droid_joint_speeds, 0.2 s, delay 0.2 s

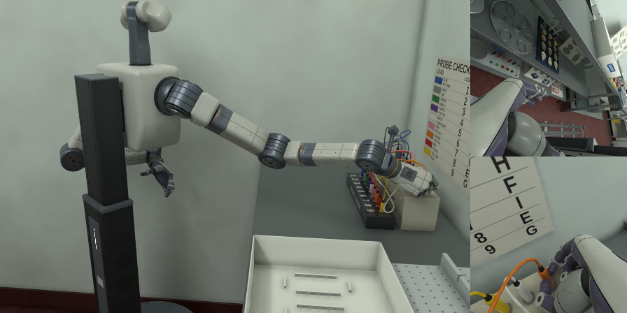R joints 52 25 76 67 -4 -58 15, 526 -796 127, 78 4 -63, 3 -100 -2, 2, tips 20 34 107, 19 57 107, 7 45 63, -10 43 56, -22 42 51. L joints -35 16 -11 125 79 -93 18, 98 27 15, -83 -56 -4, -51 73 46, 96, tips 15 12 123, 21 -106 124, 4 -106 125, -13 -107 122, -28 -104 102. Torso joints 769. Base. Camera -656 -1246 591, 64 70 -31, 74 -67 1

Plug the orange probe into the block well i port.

[-0.01, 0.00, 0.01, -0.02, 0.01, 0.02, -0.01, 1.00, 0.000, 0.000, 0.000, 0.000, 0.000, 0.000, 0.000, 0.000, 0.000, 0.000, 0.000, 0.000, 0.000, 0.000, 0.000, 0.00, 0.00, 0.00, 0.00, 0.00, 0.00, 0.00, 0.00, 0.000, 0.000, 0.000, 0.000, 0.000, 0.000, 0.000, 0.000, 0.000, 0.000, 0.000, 0.000, 0.000, 0.000, 0.000, 0.000, 0.000, 0.000, 0.00]
